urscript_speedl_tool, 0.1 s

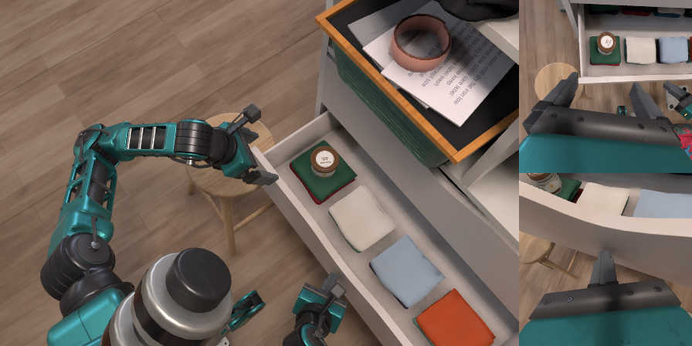R 97 1029 167, 34 67 66, 89 0 -46, 0. L -51 851 391, 49 84 21, 39 0 -92, 94. Camera 1721, -6 92 39, 100 6 0

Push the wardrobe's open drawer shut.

speedl(in_tool([0.086, 0.065, 0.096, 0.00, 0.00, 0.00]), a=5) # right
rq_move(254) # right
speedl(in_tool([0.000, 0.000, 0.000, 0.00, 0.00, 0.00]), a=5) # left
rq_move(1) # left
